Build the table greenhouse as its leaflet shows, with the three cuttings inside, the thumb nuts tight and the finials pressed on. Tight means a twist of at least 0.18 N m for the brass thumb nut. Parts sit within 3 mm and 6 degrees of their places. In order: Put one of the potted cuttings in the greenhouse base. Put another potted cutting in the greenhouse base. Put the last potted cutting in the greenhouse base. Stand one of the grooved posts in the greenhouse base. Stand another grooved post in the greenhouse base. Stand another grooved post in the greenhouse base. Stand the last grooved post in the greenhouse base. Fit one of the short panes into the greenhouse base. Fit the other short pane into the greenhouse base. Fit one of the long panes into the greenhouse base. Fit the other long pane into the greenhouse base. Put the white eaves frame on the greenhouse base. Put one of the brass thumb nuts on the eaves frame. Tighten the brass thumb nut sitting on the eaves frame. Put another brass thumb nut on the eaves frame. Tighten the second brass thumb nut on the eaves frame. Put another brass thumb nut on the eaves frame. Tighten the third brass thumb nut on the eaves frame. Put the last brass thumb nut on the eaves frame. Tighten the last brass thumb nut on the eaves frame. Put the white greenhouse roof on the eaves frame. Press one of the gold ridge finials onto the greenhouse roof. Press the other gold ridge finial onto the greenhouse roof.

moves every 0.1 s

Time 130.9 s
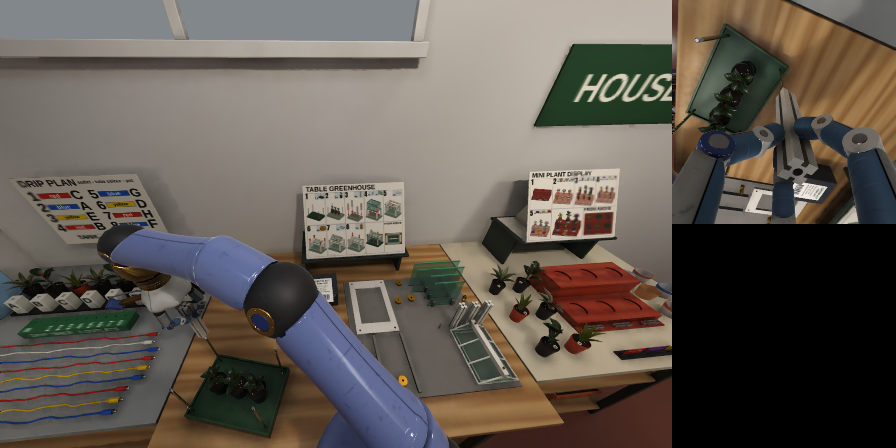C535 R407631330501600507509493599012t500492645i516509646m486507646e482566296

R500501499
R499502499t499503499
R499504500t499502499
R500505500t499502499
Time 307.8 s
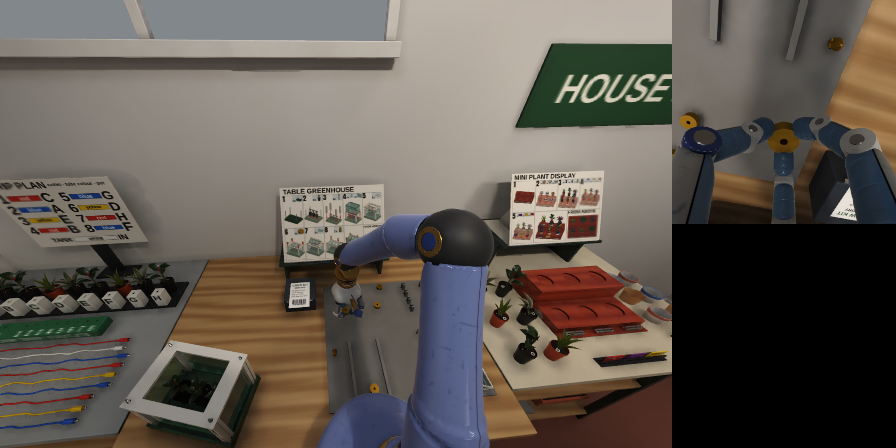C535 R506670359501600501401501512020t500482646i515508646m483509647e541553310

R459484476499462501500
R459485477500463500500
R459485477500463500500
R459485476499463500500
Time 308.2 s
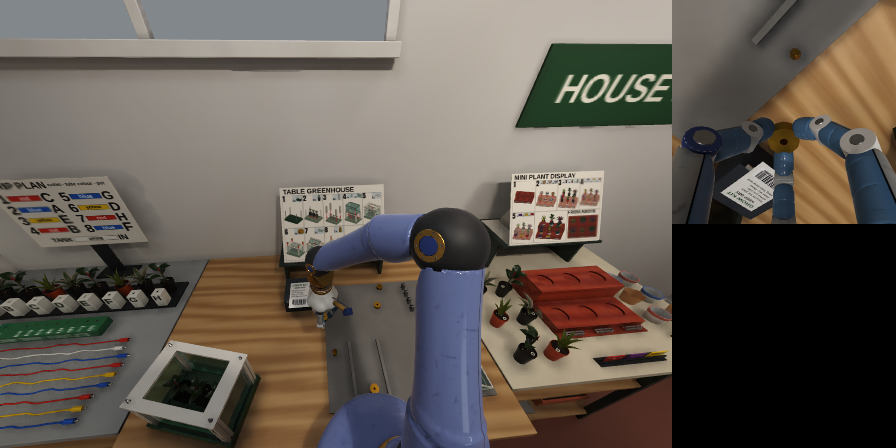C535 R488664349501600501410501456020t500482646i515508646m483509647e537551306

R459485477499462500500
R459485477499462501500e494504506
R459484477499463501500e493505507
R460484477500463500500e490506508
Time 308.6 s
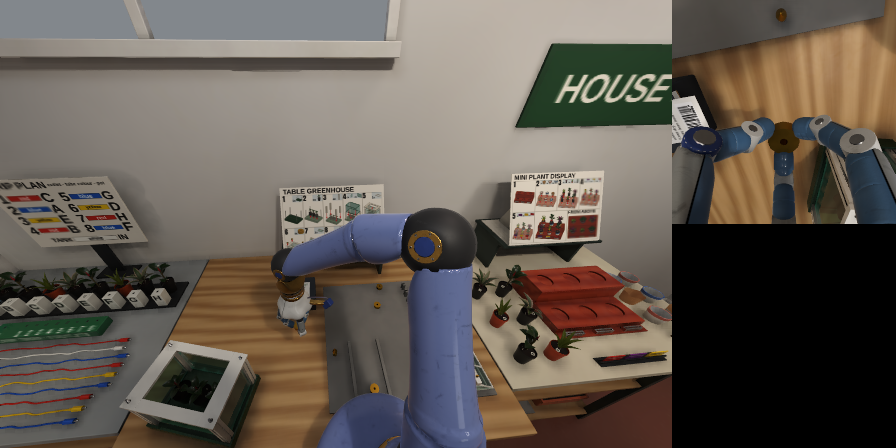C535 R471657338500600500448500414020t500482646i515508646m483509647e533552308

R459485476500463500500
R459485476499463500500
R460485477499463500500
R460486477500463501500
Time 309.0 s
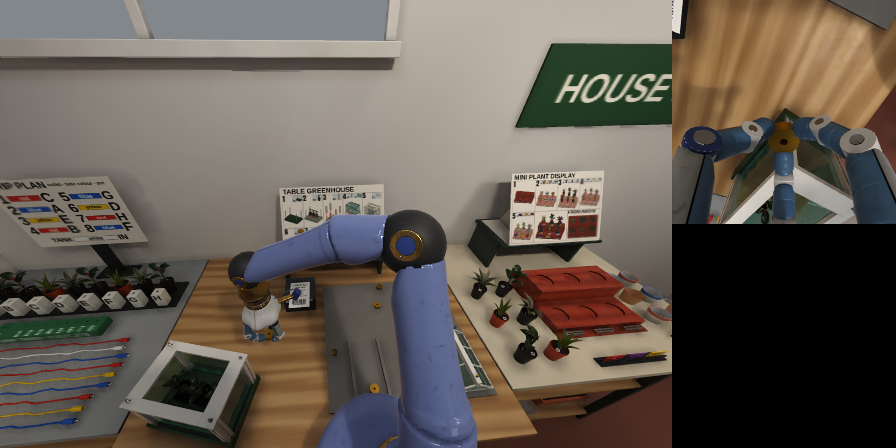C535 R453650328501600500502500400020t500482646i515508646m483509647e526556313

R462488478500464501500
R466491480500468500500
R474498485500477500500
R484504491500485501500
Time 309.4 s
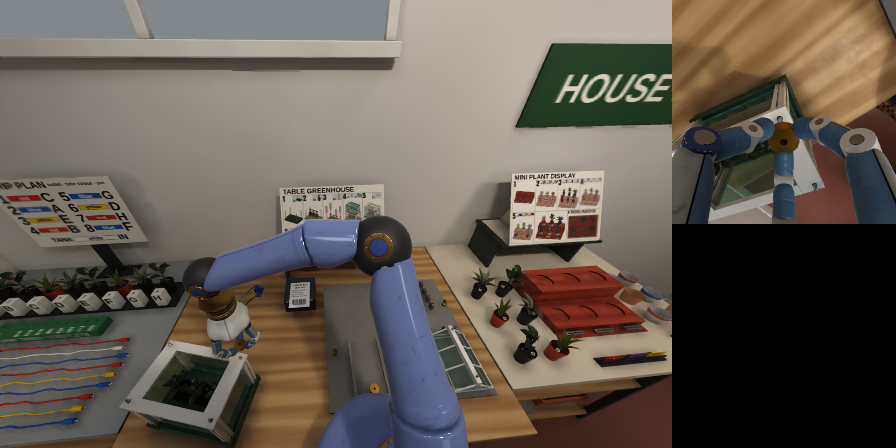C535 R439647320501600500547500412020t500482646i515508646m483509647e517561317

R493504496500493501500t500510496i486495493m515492492
Rt500508497i488496494m513493494
hold
hold
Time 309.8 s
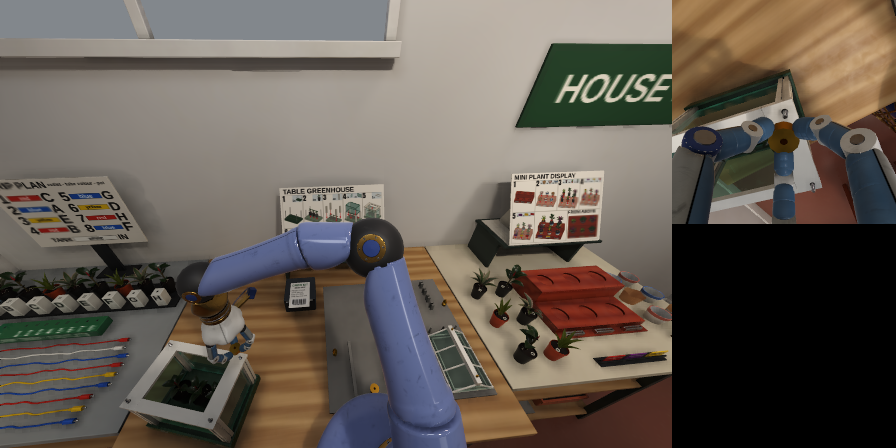C535 R437648319500600500553500415020t500482646i515509646m483510647e515562317

R500506499
R500512499
R500514499
R501512499
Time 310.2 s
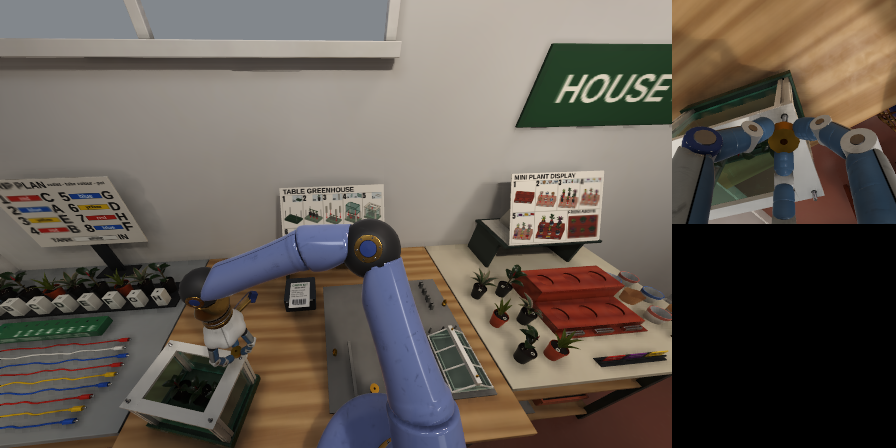C535 R437652318500600500552500415020t500482646i515509646m483510647e514563318

R501509499
R500507500
R500506500
R500505500
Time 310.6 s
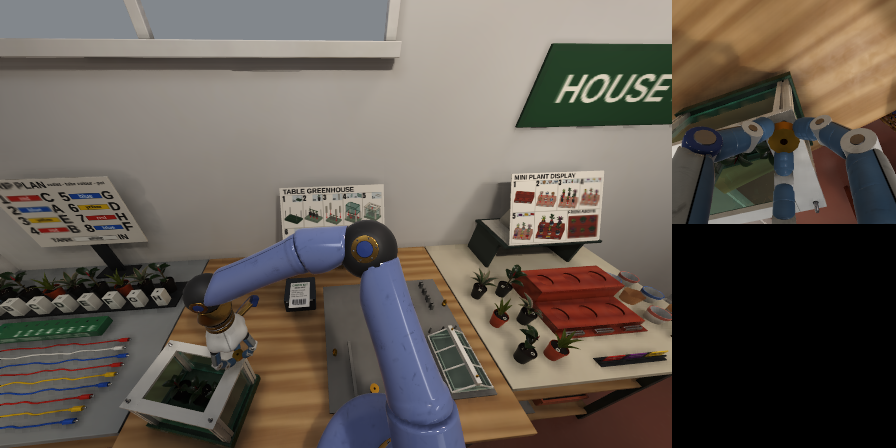C535 R437656318500600500552500415020t500482646i515509646m483510647e513564319

R500503499
hold
R500500500
Rm514493493
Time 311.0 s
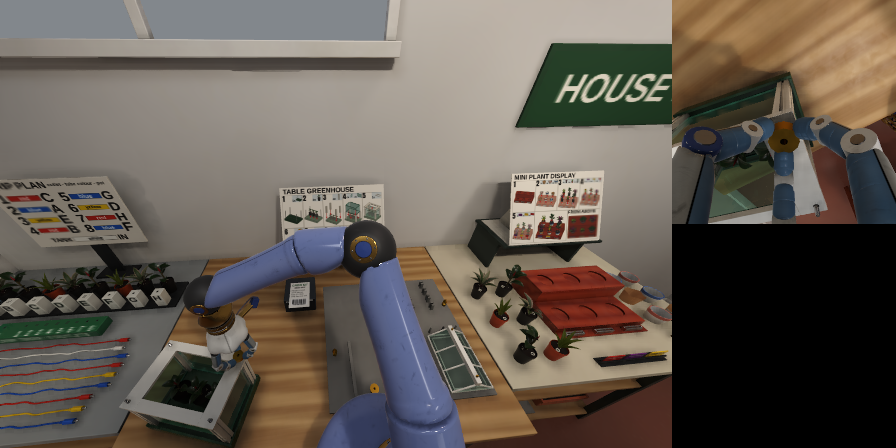C535 R437657318500600500552500415020t500482646i515509646m483510647e513565319

Rt499507497i489496495
R500500500500502500500m513493494
R500501500500504500500i490496495m512493494
R500502500500505500500t499506498i490497496
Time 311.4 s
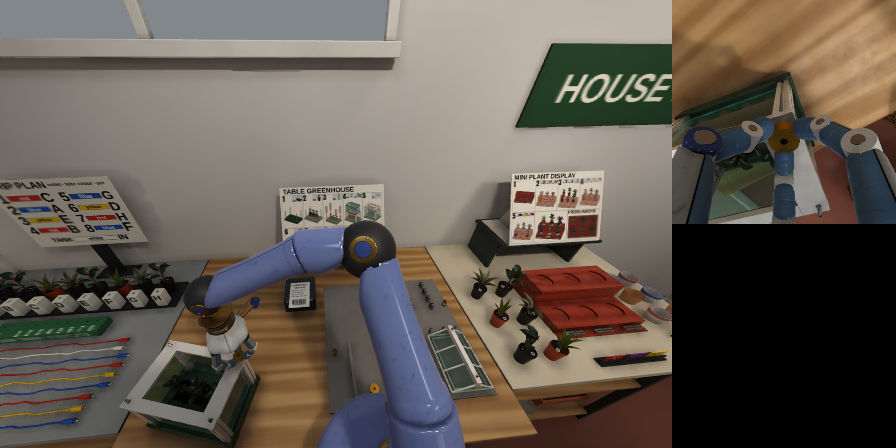C535 R437657318500600500551500414021t500482646i515509646m483510647e513565319

R500502499500509500500
R500501499500525501500i490497496
R500500499500542501500
R500500500499550500500t499507497i489497495
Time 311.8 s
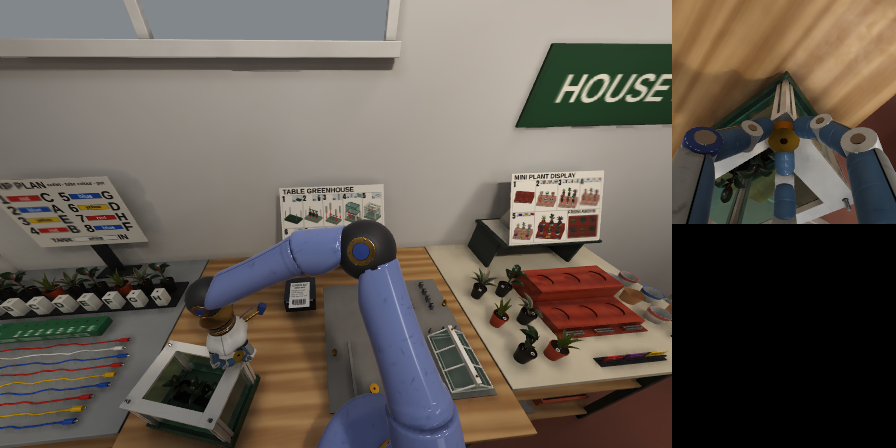C535 R437658318499600500516501401021t500481647i516508647m484510646e512562316

R500500500499552500500t499508496i487497494m513492493e494491487
R500500500500553500500t499509496i486496494
R500500500500553500500m513491493
R499500500500553500500
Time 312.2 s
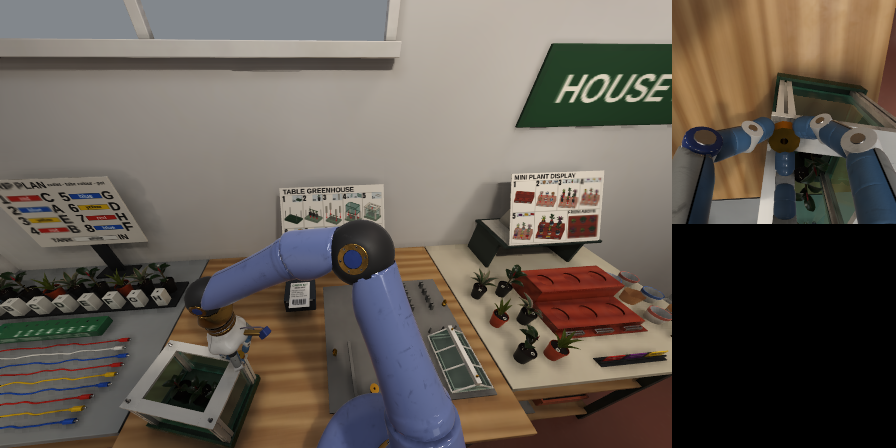C535 R437658318500600500449500414020t500482646i516508646m484510646e509558309

R499500500500552501500i486497494
R500500500500552501500
R500500500500553500500
R499501500500553500500
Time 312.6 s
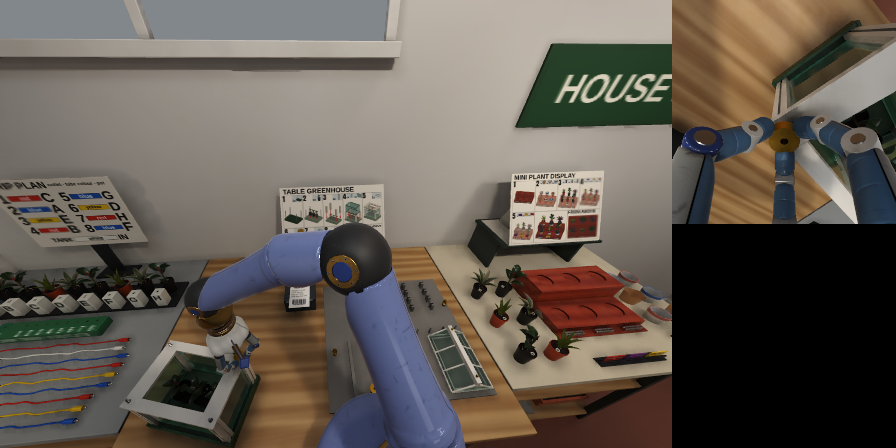C535 R437658318500600500401500485020t500482646i516508646m484510646e506554303

R500500500500552501500
R500500501500552501500
R500501501500552500500
R500500500500553500500
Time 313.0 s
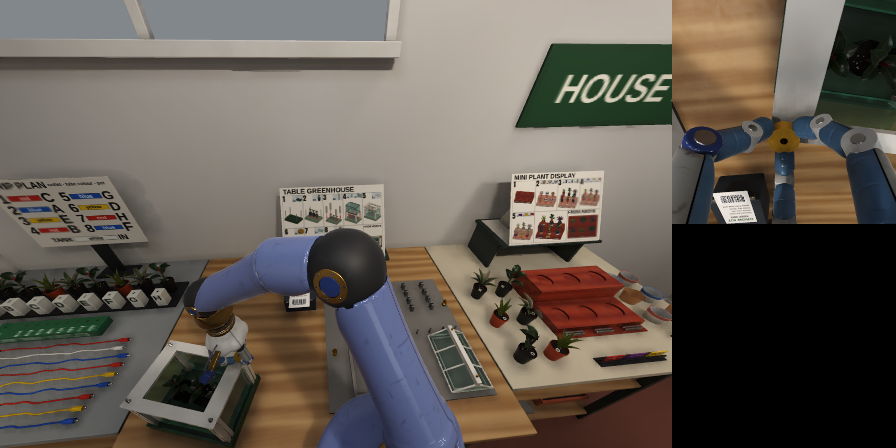C535 R437658318500600501420500560020t500482646i516508646m484510646e503553297

R500500500500553500500
R501501500500552501500
R501501500500552501500e497499493
R501500500500553500500
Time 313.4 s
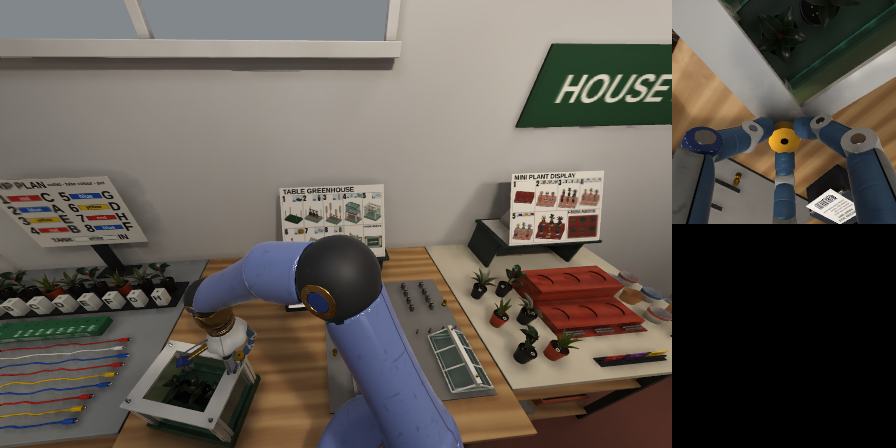C535 R437658318500600500486500599020t500482646i516508646m484510646e501551293

R501500500499553500500m512490494
R501501500500552500500
R501501500500552500500
R501501500500552500500
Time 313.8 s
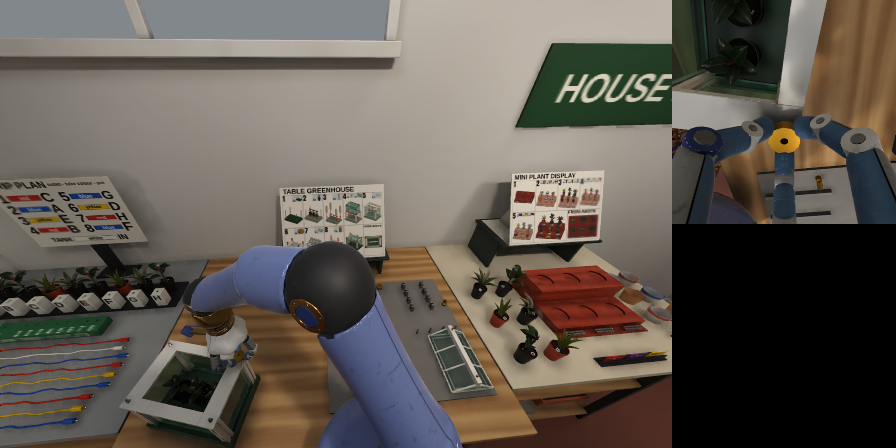C535 R436658318500600500560500580020t500482646i516508646m484510647e499551289

R501501499500552500500
R501501499500553500500
R501501499500553500500
R501501499500552500500
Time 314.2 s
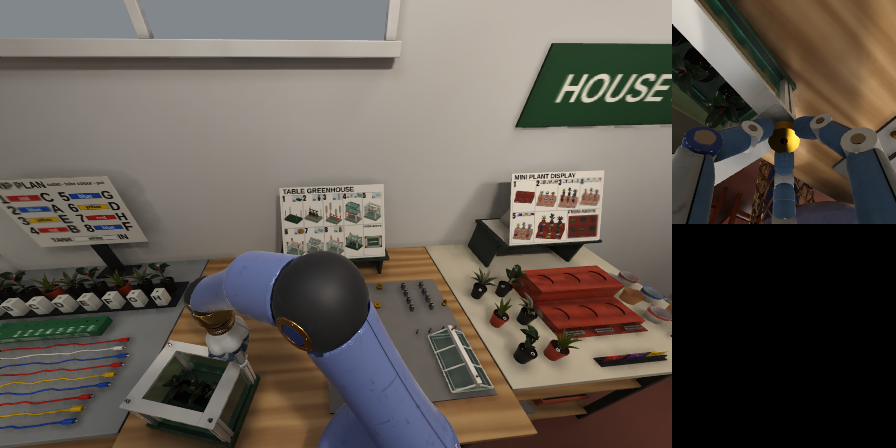C535 R436658318500600500599500513020t500482646i516508646m484510647e496551285

R501501499500548500500i485498494m512491493
R501501499500530500500
R501501498500511500500
hold
